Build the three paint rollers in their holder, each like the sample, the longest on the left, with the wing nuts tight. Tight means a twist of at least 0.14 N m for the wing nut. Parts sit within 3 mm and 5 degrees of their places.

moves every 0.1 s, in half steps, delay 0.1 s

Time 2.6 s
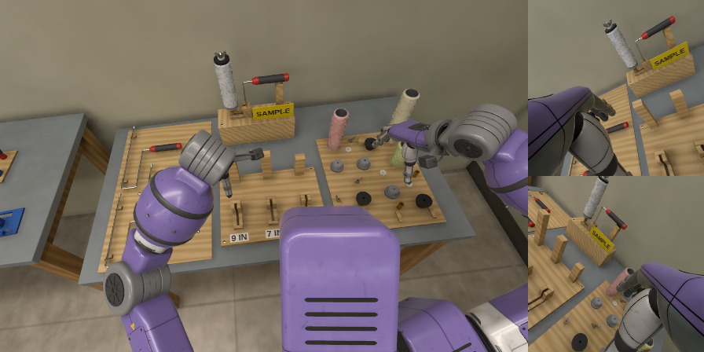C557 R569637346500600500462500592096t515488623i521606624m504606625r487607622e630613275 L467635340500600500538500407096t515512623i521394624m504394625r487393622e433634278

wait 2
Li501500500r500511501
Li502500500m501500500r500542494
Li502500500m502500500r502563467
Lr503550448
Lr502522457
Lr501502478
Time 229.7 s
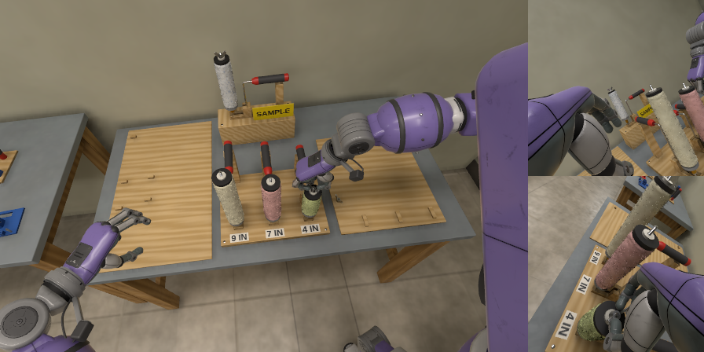C557 R525666344518598495405518525007t517531606i518563608m507543574r490540566e613597343 L426637302531581550480557421051t515486624i524420625m506421625r490460566e451633207

R502500498502604500500e475500503
R502500498502612500500
R500500498502612500500
R500500498502614498500e432508502
R500500498500616498500
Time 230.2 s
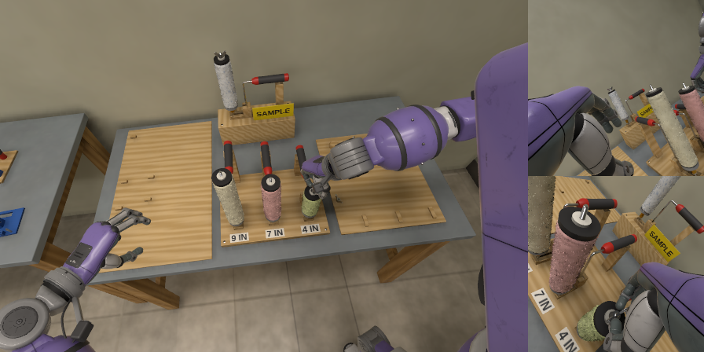C557 R526666343505598483469518593007t517531606i518563608m507543574r490540566e602599344 L426637302531581550480557420051t515486624i524420625m506421625r490460566e451633207

R501500496500618498500t500500501e424514494
R501500496500616498500
R500498498500572498500e452492494
R500496500500484498500t501501500
R500492502500412498500e543470507
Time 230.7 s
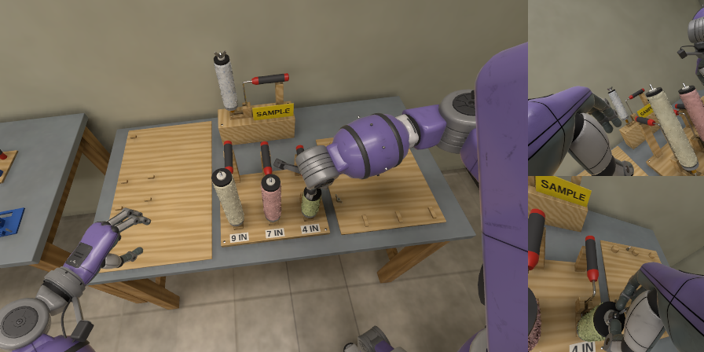C557 R525666343491598484548518586007t517531607i518562608m507543574r490540566e591599343 L426638302531581550480557420051t515486624i524420625m506421625r490460566e451633207

R502488502500386500500t501501499e568482506
R500486502500384500500t500500499e575488503
R498488502500384500500e571488501
R498488502498382500500e568488498
R500488502498384500500e556492495
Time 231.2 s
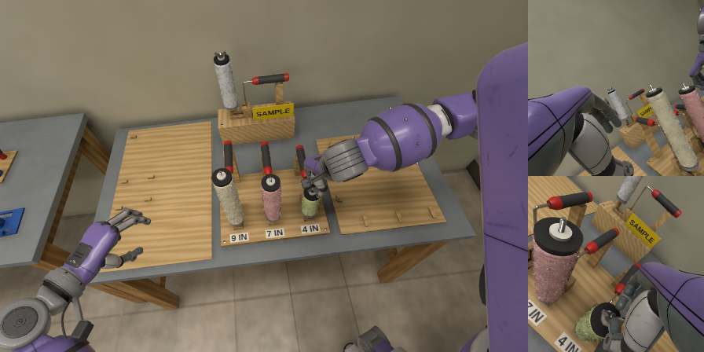C557 R525663343508598484461518591006t518532606i518562608m507543574r490540566e605596344 L426637302531581551480557421051t515486624i524420625m506421625r490460566e451633207

R498490502500392502500e542494494
R498496502500396502500e523500497
R498498502498406502500
R498498502498442502500
R498498502500476502500
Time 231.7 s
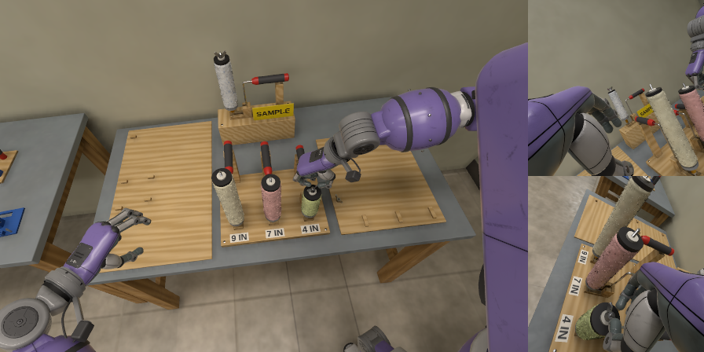C557 R525661344518598498402518512006t518532606i518562608m507543574r490540566e614595343 L426638302531581550480557420051t515486624i524420625m506421625r490460566e451633207

hold
hold
R498500500500460500500
R498500500500418500500
R498500502500398500500
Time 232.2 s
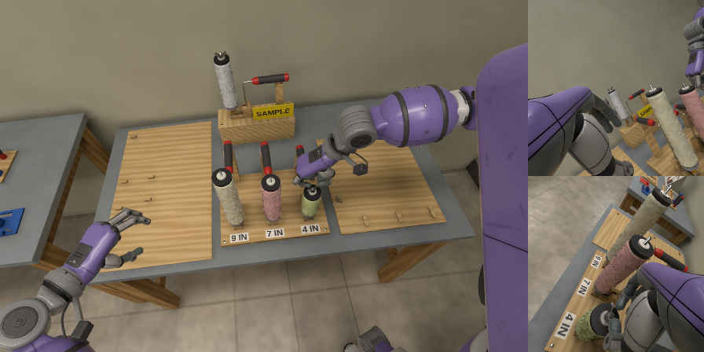C557 R525661344518598502402518487006t518532606i518562608m507543574r490540566e612597343 L426637302531581551480557421051t515486624i524420625m506421625r490460566e451633207

R498500500500390500500e450518504
R498502498500384500500
R498506498500384500500
R498516498500382500500e419514495
R498522498500388498500e422508492
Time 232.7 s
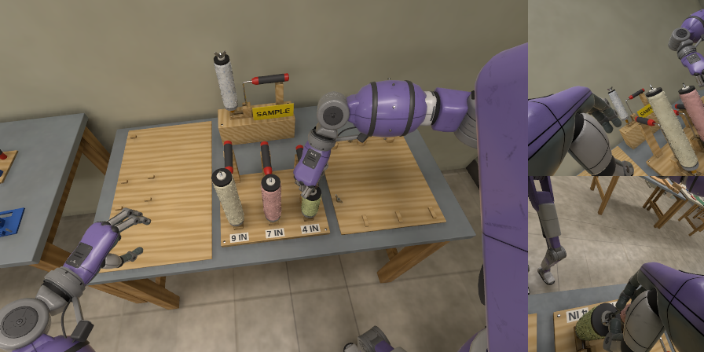C557 R524662344508599515452517414007t518532606i518562608m507543574r490540566e600602344 L426637302531581550480557420051t515486624i524420625m506421625r490460566e451633207

R500520498500450498500e460508496
R500516500500544498500e528506502
R503506505502600500500e564498507
R503504505502614500500
R501500504502616500500
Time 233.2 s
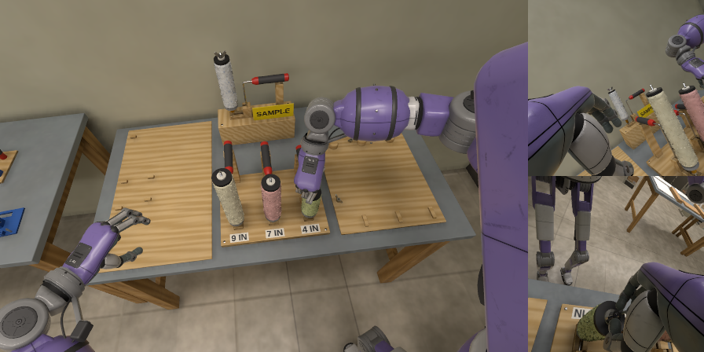C557 R524666344507599516460517410007t518532606i518562608m507543574r490540566e597603343 L426637302531581551480557421051t515486624i524420625m506421625r490460566e451633207

R501500504500612502500e564478499
R502500502500608502500
R502500502500604502500
R502500500500598502500
R502500500500596502500
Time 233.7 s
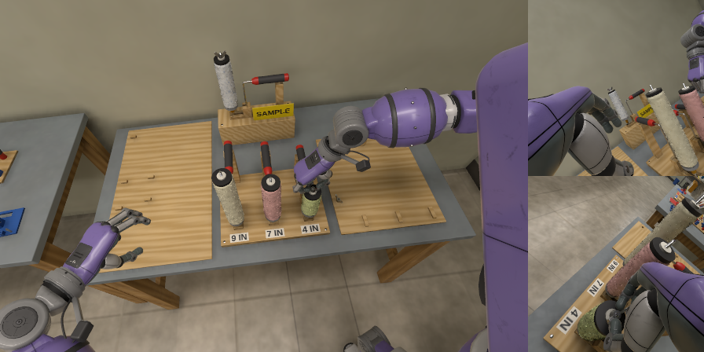C557 R525666344518598501402518495007t517531606i518562608m507543574r490540566e613597343 L426637302531581551480557421051t515486624i524420625m506421625r490460566e451633207

R502500500500598502500
R502500500500602500500
R502500500500606500500
R502500498500612500500
R500500498500616500500t501500500e440510504
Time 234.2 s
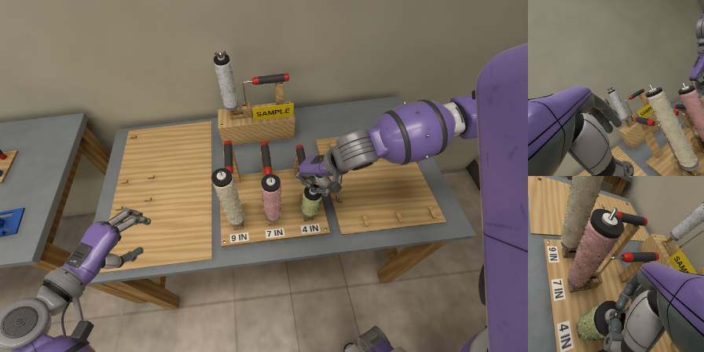C557 R526666344511598486438518576007t517531606i518562608m507543574r490540566e608599344 L426637302531581551480557421051t515486624i524420625m506421625r490460566e451633207

R500500498500618500500
R500500498500616500500e427512497
R501500496500616498500
R499500496500612498500t501501500
R498498498500550498500
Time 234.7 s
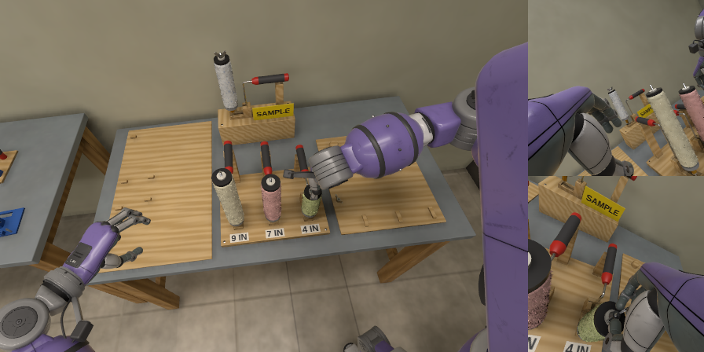C557 R525666343493598484537518591007t517531607i518563608m507543574r490540566e591604343 L426637302531581551480557421051t515486624i524420625m506421625r490460566e451633207

R500496500500458498500
R502492502500400498500
R502488502498384500500
R500486502498382500500t499500500e575478503
R498486502500384500500e569478500
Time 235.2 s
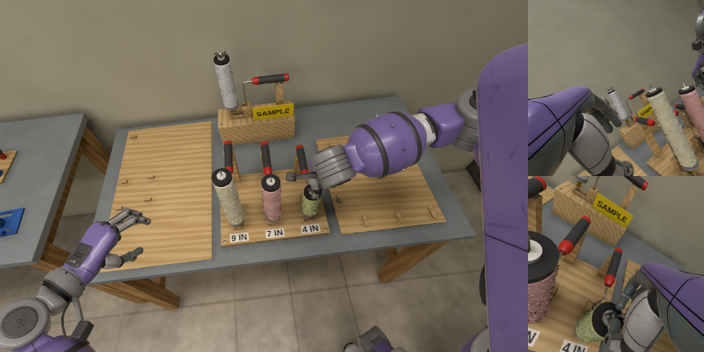C557 R526664343501598482496518598006t518532607i518562608m507543574r490540566e599602344 L426637302531581551480557421051t515486624i524420625m506421625r490460566e451633207

R498488502500382500500e564482497
R498490502498382500500e554490495
R498494502498388502500e536494495
R496496501498394502500
R496498501500398502500
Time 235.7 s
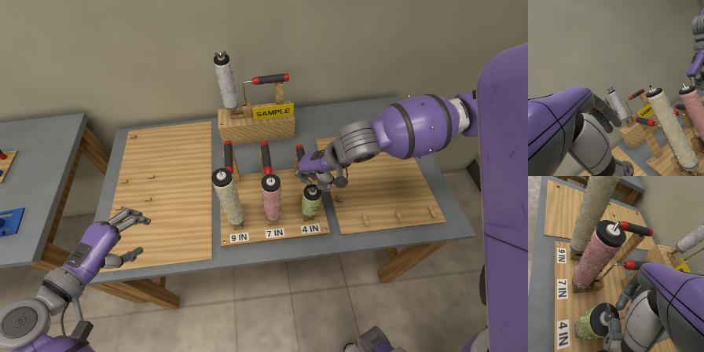C557 R526662344517598492412518544006t517532607i518562608m507543574r490540566e614597343 L426637302531581551480557421051t515486624i524420625m506421625r490460566e451633207

R496498499500398502500
R498500500498398500500
R498500500498392500500
R496502497500388500500e444516503
R496506497500382500500
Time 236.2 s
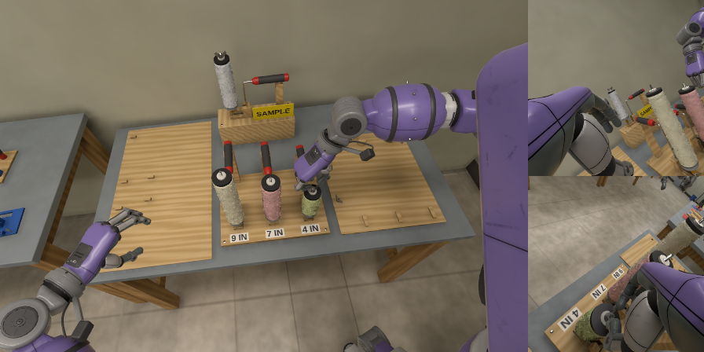C557 R525661345515598510419517444006t517532607i518562608m507543574r490540566e606602344 L426637302531581550480557420051t515486624i524420625m506421625r490460566e451633207

R498510498500384500500
R499518496500384500500e422510494
R501522496500404498500e434504492
R500518500502486498500e486504499
R499512504502570498500e542504505
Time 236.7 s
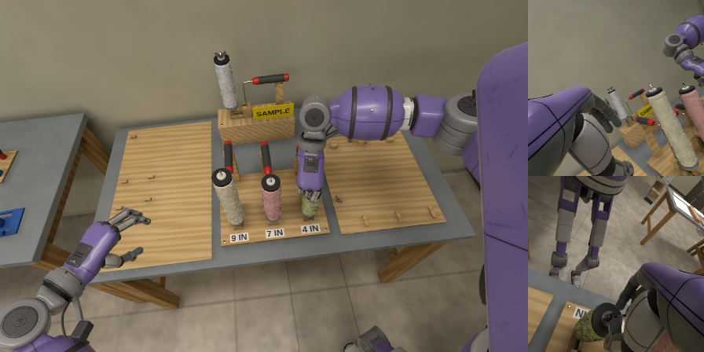C557 R524665344500599517495517401006t517532607i518562608m507543574r490540566e592605343 L426638302531581550480557420051t515486624i524420625m506421625r490460566e451633207

R503506507500610500500e570498506
R503502505500606500500
R500498500500566502500
R500498500
R500500500t501500499
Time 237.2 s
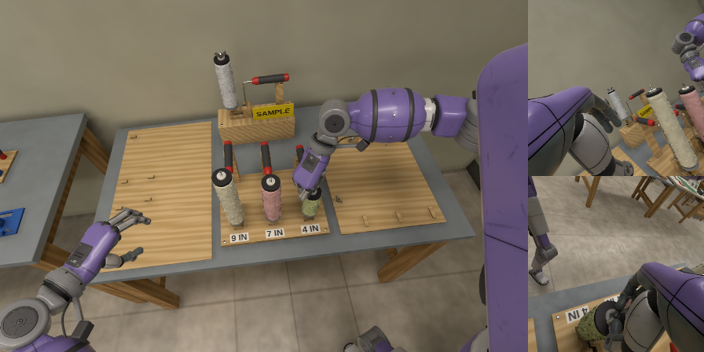C557 R524666344512599512430517431007t517531607i518562608m507543574r490540566e604604343 L426637302531581551480557421051t515486624i524420625m506421625r490460566e451633207

R500500500500500500500
hold
R500500500500510500500
R502500502500552500500
R504500503502592500500t502501500
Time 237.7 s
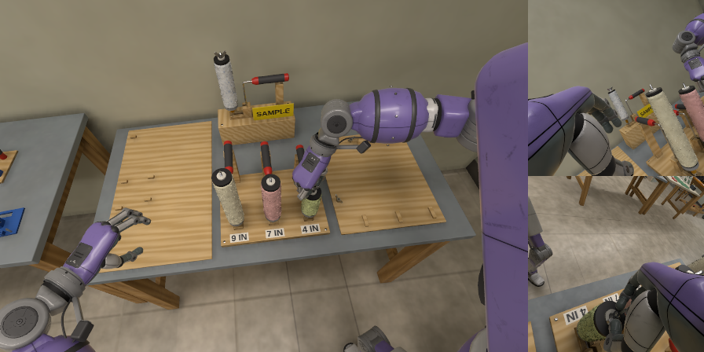C557 R524666344513599511425517436007t517531606i518562608m507543574r490540566e607604343 L426637302531581551480557421051t515486624i524420625m506421625r490460566e451633207

R505498503502602500500e546474497
R504498503500600502500
R502500500500598502500
R502500500500600502500
R502500498500604500500t500501499
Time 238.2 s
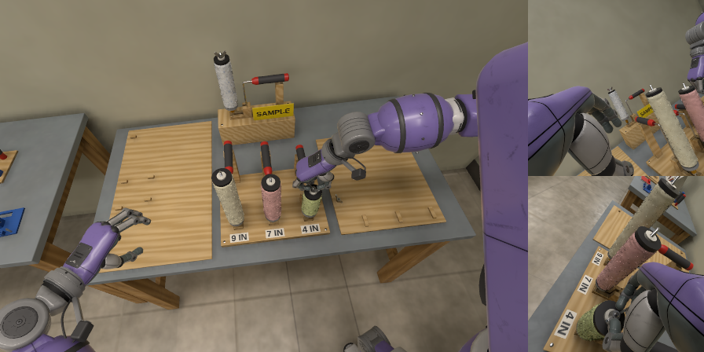C557 R526666344517598497404518522007t518531607i518563608m507543574r490540566e614600343 L426637302531581551480557421051t515486624i524420625m506421625r490460566e451633207

R502500498500610500500
R500500498500616502500
R500500498500618502500
R500500498500618500500e430512502
R502500498500616498500
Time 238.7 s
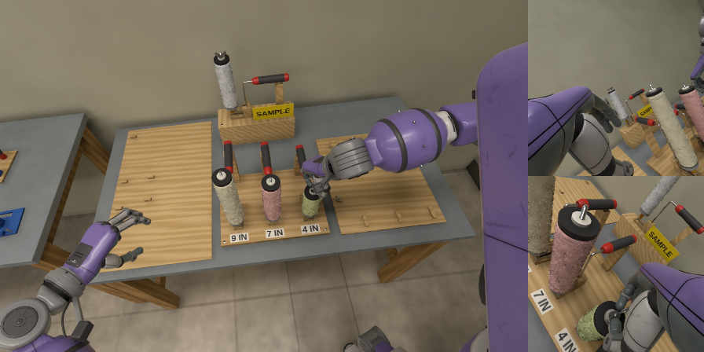C557 R526666344505598483469518593007t518531606i518563608m507543574r490540566e603604343 L426637302531581550480557420051t515486624i524420625m506421625r490460566e451633207

R500500498500618498500t500501500e424516494
R501502496500616498500e424498492
R501498496500572498500e450478496
R500496500500484498500
R500492502498414498500e545472507
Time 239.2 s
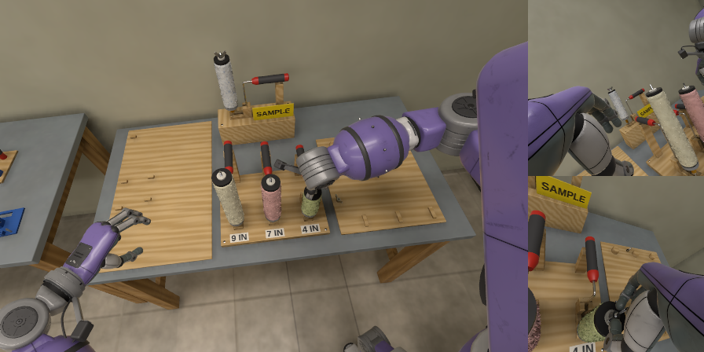C557 R525666343491599486550517585007t517531606i518563608m507543574r490540566e590603342 L426638302531581550480557420051t515486624i524420625m506421625r490460566e451633207

R502490502498386498500e568482508
R500486502498384498500e574488505
R500486502500382500500t500499500e576488499
R498484502500384500500e570486496
R500490502498384500500e556490495
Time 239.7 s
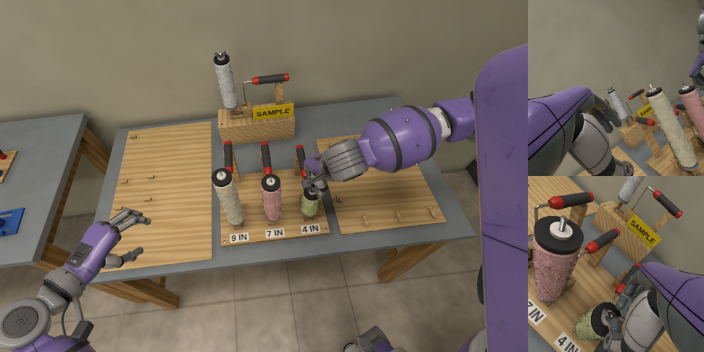C557 R526663344509598485450517585006t517532606i518562608m507543574r490540566e609598343 L426637302531581551480558421051t515486624i524420625m506421625r490460566e451632207

R498494502498388500500e540494496
R498494502500394502500
R496496501500398502500
R496500501498402500500
R496500501498400500500
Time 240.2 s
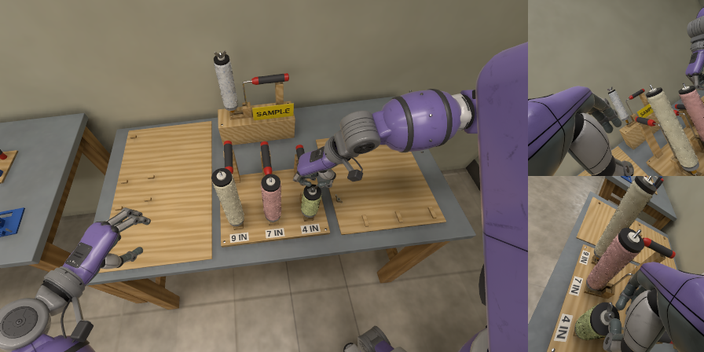C557 R525661344518598500402518504007t517531606i518562608m507543574r490540566e613598343 L426637302531581551480557421051t515486624i524420625m506421625r490460566e451633207

R498500500498394500500
R498502498500386500500e448516503
R496504497500382500500
R498506498500384498500
R499516496500384498500e421512496
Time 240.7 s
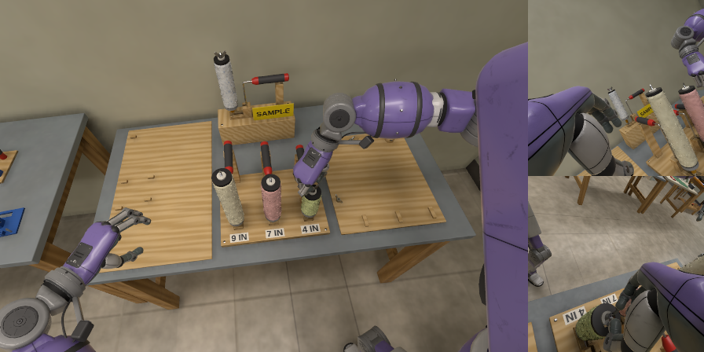C557 R524662345510598515445517418007t517531606i518562608m507543574r490540566e599603343 L426637302531581550480557420051t515486624i524420625m506421625r490460566e451633207

R500522498500392498500e426506493
R500520500500460498500e470506496
R500512502502552498500e530504502
R503508505502602500500e566500506
R503502505500616502500e577494504
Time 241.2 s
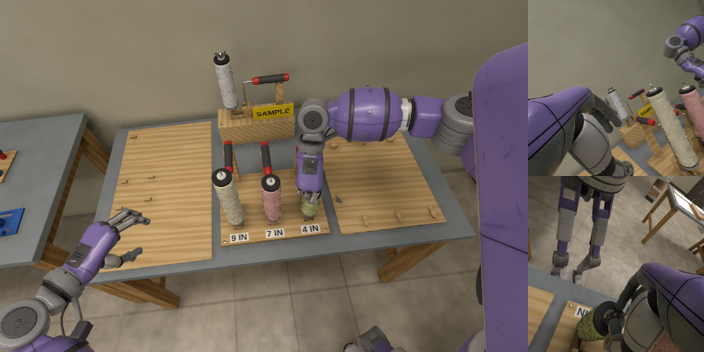C557 R524666344504598517478518404007t517531606i518562608m507543574r490540566e593604343 L426637302531581551480557421051t515486624i524420625m506421625r490460566e451633207

R502500502500616502500
R502500502502614502500
R502500502502608502500e553478499
R502500502500604502500
R502500502500598502500t501501500e523474499
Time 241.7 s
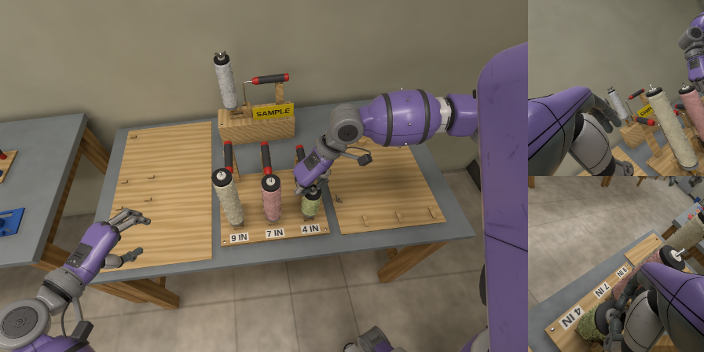C557 R525666344518598504404518479007t517531606i518562608m507543574r490540566e612600343 L426638302531581550480557420051t515486624i524420625m506421625r490460566e451633207

R502500502500594502500
R502500500500594502500
R502500500500598502500e485498501
R502500498500606500500
R502500498500612500500
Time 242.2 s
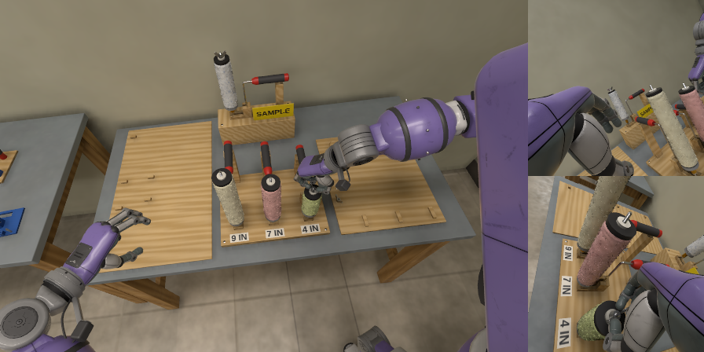C557 R526666344514598489424518562007t518531607i518562608m507543574r490540566e611598343 L426637302531581551480557421051t515486624i524420625m506421625r490460566e451633207

R500500498500614500500e440508504
R500500498500616500500
R500500498502616500500e427512497
R501500496500582498500
R500500498500536498500
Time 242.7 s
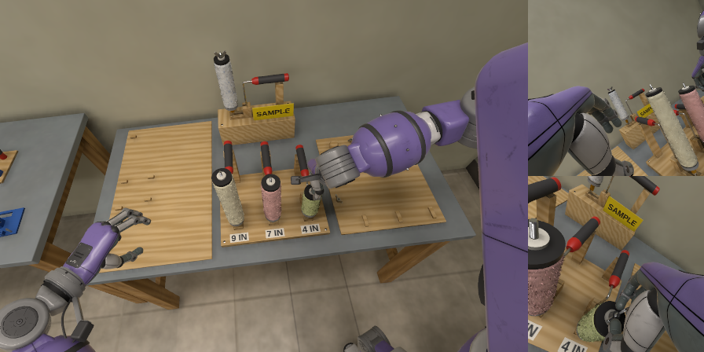C557 R526666343498598483507517598007t518531607i518562608m507543574r490540566e598601344 L426637302531581551480557421051t515486624i524420625m506421625r490460566e451633207

R500502498
Rt500502499
hold
hold
hold
hold
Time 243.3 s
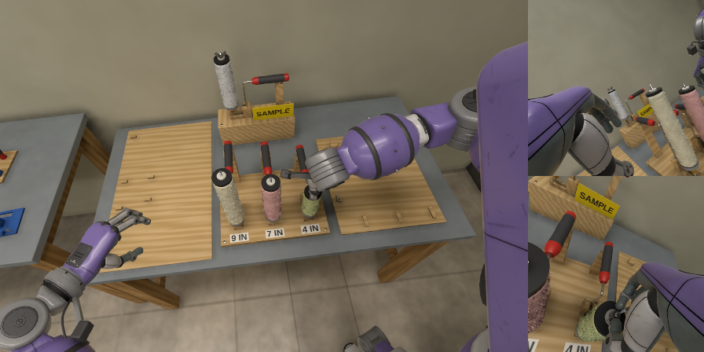C557 R525666343496599484522517596007t517532606i518563608m507543574r490540566e594601343 L426637302531581551480557421051t515486624i524420625m506421625r490460566e451633208

hold
R500502498498548500500
R501500496498580502500t501501500e454502494
R498498498500518500500e486476499
R500494502500434500500
R502490502500392500500
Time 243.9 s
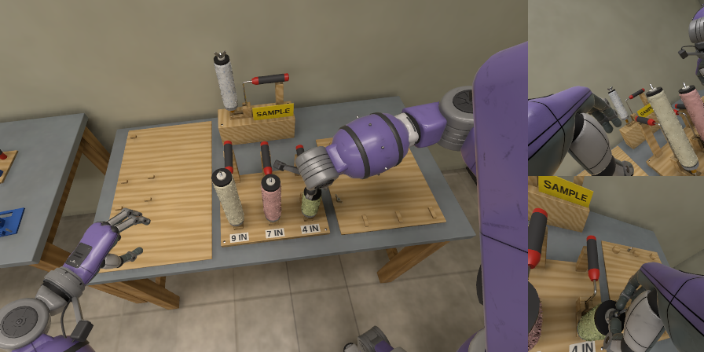C557 R525666343494598483531518593006t518532606i518562608m507543574r490540566e592599343 L426637302531581551480558421051t515486624i524420625m506421625r490460566e451632207

R502488502500384500500t500499500
R499484504500382500500
R497486504500382500500e574486499
R498488502500384502500e562486497
R498490502500388502500e548492496
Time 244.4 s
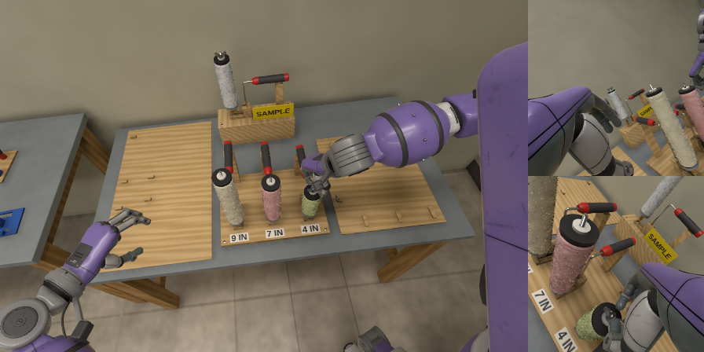C557 R526663343512598486441518578007t518531606i518562608m507543574r490540566e607596344 L426637302531581551480557421051t515486624i524420625m506421625r490460566e451633208

R497492504500394502500e531496496
R498496502500398502500
R498498502500402502500
R496500501500404502500
R496500499500402500500
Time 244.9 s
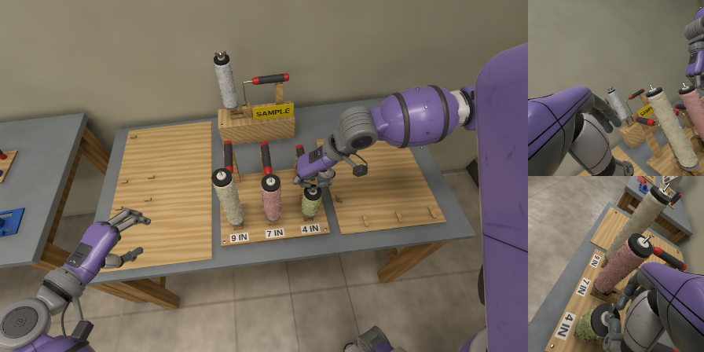C557 R525662344517598502402517489007t518531606i518562608m507543574r490540566e613597343 L426637302531581551480557421051t515486624i524420625m506421625r490460566e451633207

R498500500500394500500
R498502500500388500500e440518504
R498506498500382500500
R497510495500382500500
R499518496500382498500e420514493
